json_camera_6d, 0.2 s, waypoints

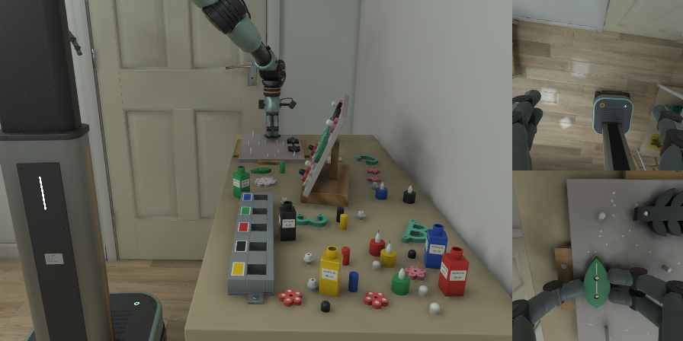R 55 -117 1561, 0 95 33, 2 33 -95, 22, tips 0 -22 129, 12 17 131, -12 18 131. L -762 -461 1719, 0 94 33, 100 -2 4, 126, tips 0 75 145, 12 -74 147, -12 -74 147. Base. Camera 420, 0 -94 -33
{"right": {"position": [0.055, -0.117, 1.561], "rotation": [1.000, -0.008, 0.022, 0.024, 0.325, -0.945], "gripper": 0.022, "thumb": [0.000, -0.022, 0.129], "index": [0.012, 0.017, 0.131], "middle": [-0.012, 0.018, 0.131]}, "left": {"position": [-0.762, -0.461, 1.719], "rotation": [-0.046, -0.330, 0.943, 0.999, -0.018, 0.043], "gripper": 0.126, "thumb": [0.000, 0.075, 0.145], "index": [0.012, -0.074, 0.147], "middle": [-0.012, -0.074, 0.147]}, "base": [0.000, 0.000, 0.000]}

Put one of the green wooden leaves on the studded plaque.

{"right": {"position": [0.054, -0.118, 1.561], "rotation": [1.000, 0.001, 0.026, 0.024, 0.325, -0.946], "gripper": 0.008, "thumb": [0.000, -0.020, 0.129], "index": [0.012, 0.015, 0.130], "middle": [-0.012, 0.015, 0.130]}, "left": {"position": [-0.762, -0.461, 1.719], "rotation": [-0.046, -0.330, 0.943, 0.999, -0.017, 0.043], "gripper": 0.126, "thumb": [0.000, 0.075, 0.145], "index": [0.012, -0.074, 0.147], "middle": [-0.012, -0.074, 0.147]}, "base": [0.000, 0.000, 0.000]}
